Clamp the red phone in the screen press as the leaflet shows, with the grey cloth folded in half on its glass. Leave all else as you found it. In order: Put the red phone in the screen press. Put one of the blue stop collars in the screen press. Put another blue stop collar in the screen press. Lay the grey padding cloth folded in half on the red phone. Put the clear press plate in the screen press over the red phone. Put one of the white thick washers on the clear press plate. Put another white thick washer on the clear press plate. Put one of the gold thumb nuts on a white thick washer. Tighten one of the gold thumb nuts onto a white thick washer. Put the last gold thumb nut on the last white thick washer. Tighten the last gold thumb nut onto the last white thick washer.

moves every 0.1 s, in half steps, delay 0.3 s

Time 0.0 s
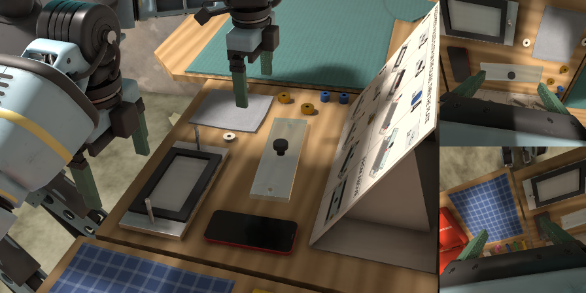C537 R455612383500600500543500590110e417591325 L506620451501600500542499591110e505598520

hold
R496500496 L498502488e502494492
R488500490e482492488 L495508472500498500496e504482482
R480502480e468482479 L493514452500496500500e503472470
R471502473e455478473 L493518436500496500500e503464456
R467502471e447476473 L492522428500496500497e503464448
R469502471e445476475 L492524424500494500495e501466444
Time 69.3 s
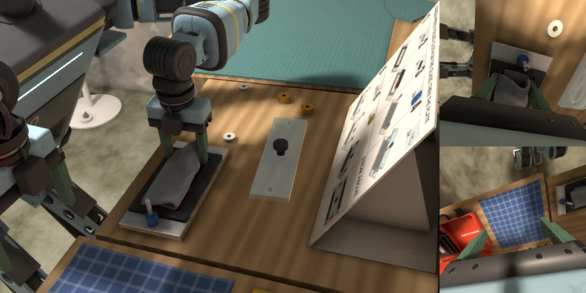C537 R431614361500600500543500590110e378584311 L471653444501600499595499468063e506600512

L496500502
L496500502500500500497
L496500502
L496500502
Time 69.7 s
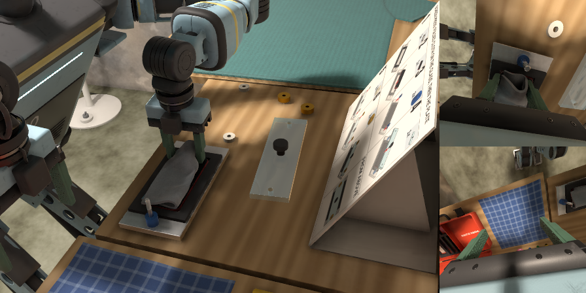C537 R431614361500600500543500590110e378584311 L471653444501600499595499468053e506600512

hold
hold
hold
L502500498500500500506
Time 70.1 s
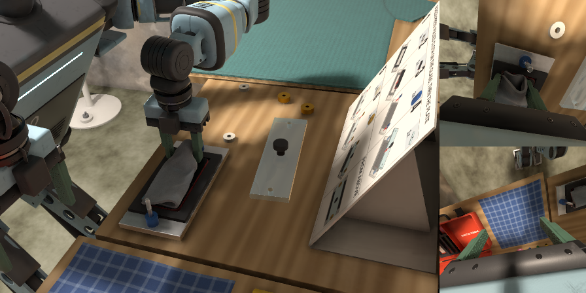C537 R431614361500600500543500590110e378584311 L470653444501600499595499468050e506600512

L504500498500500500511
L504500498
L504500498500500500506
L506500496
L508500496500500500507
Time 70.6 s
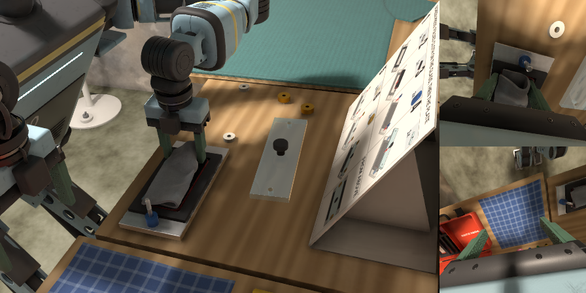C537 R431614361500600500543500590110e378584311 L470653444501600499595499468061e506600512

L508500498
L508500498500500500508
L508500496
L508500496500500500508
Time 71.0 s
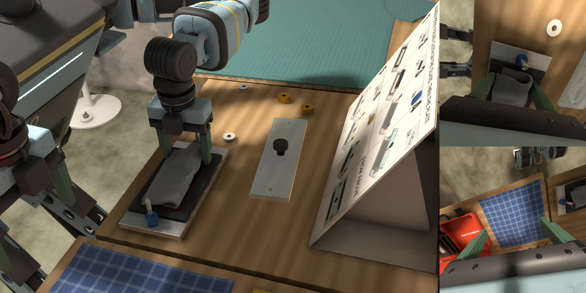C537 R431614361500600500543500590110e378584311 L472653443501600499595499468074e506600512

L508500498
L508500498500500500510
L506500498
L504498498500500500508
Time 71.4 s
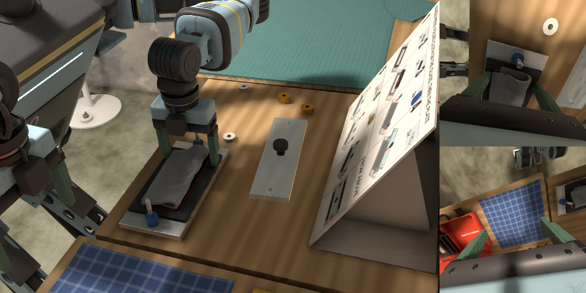C537 R431614361500600500543500590110e378584311 L473653443500600499595499468090e506600512

L500492500
L498484502
L498476502
L500472500
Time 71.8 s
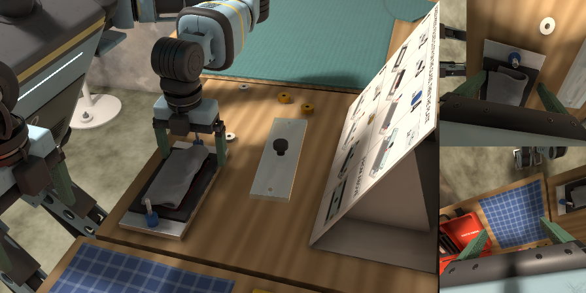C537 R431614361500600500543500590110e378584311 L474652442500600499595499468108e506600513

L500474500
L500478500
L500486500
hold
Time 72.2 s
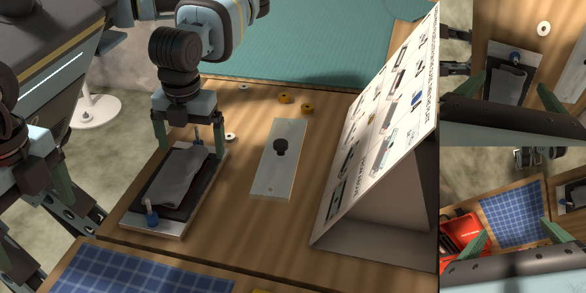C537 R431614361500600500543500590110e378584311 L474647443500600499595499468108e506597513

hold
hold
L504504498
L508506498500498500496
L514510496500496500500
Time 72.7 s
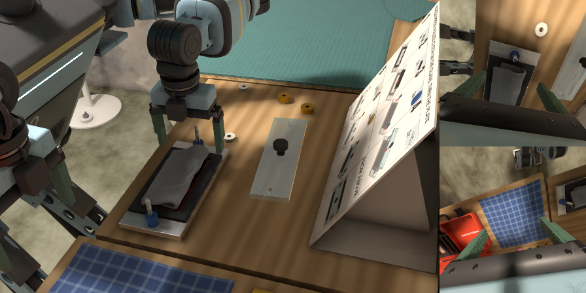C537 R431614361500600500543500590110e378584311 L474645443500600499595499468108e506596512

L518512494500494500494
L518512492500492500500e500500500
L516512494500494500500
L514514494500496500500
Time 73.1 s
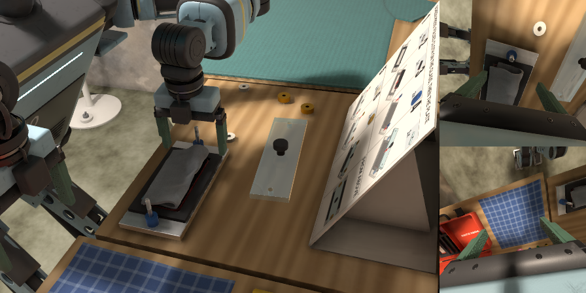C537 R431614361500600500543500590110e378584311 L476646442500600499595499470101e506597513

L508518496
L504516498500498500500
L502510500
hold
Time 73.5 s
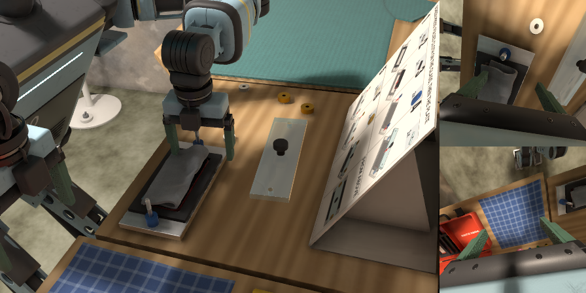C537 R431614361500600500543500590110e378584311 L480649441500600499596499474101e506597513

hold
L504502502
L508502502
L508500502
